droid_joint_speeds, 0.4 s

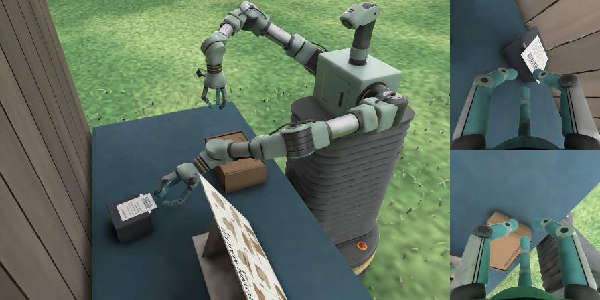R joints 128 32 -126 92 -86 92 19, 519 -208 180, 0 0 -100, -100 -1 0, 29, tips 0 -22 147, 19 11 147, -20 12 147. L joints 91 10 -118 58 -165 58 84, 827 133 74, 89 17 -42, 41 7 91, 32, tips 0 24 147, 21 -12 147, -21 -12 146. Torso joints 256. Base. Camera 858 941 853, -24 -76 -61, -94 33 -3

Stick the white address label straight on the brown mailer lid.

[0.00, 0.00, 0.00, 0.00, 0.00, 0.00, 0.00, 0.79, 0.000, 0.000, 0.000, 0.000, 0.000, 0.000, 0.000, 0.000, 0.000, -0.13, -0.15, 0.11, -0.57, 0.23, -0.35, -0.22, 0.83, 0.000, -0.012, -0.003, -0.011, 0.006, -0.004, 0.009, 0.003, -0.004, 0.000, 0.000, 0.000, 0.000]
